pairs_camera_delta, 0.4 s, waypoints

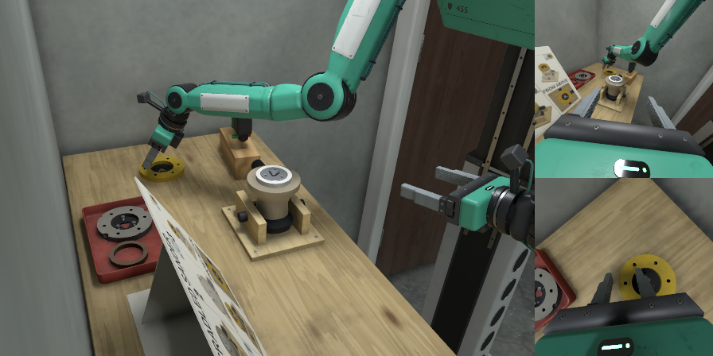R -312 -50 1301, -53 70 48, 9 -52 85, 42. L 263 7 810, -63 -28 73, 78 -30 55, 85. Base. Camera 710, 4 -85 -52

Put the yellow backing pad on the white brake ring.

R: position x=+21 y=-3 z=-8 rotation rx=+0.6 ry=-6.3 rz=-3.9 | L: position x=+0 y=+0 z=+0 grip=+1 | base forward=+0 left=+0 turn_left=+0.0
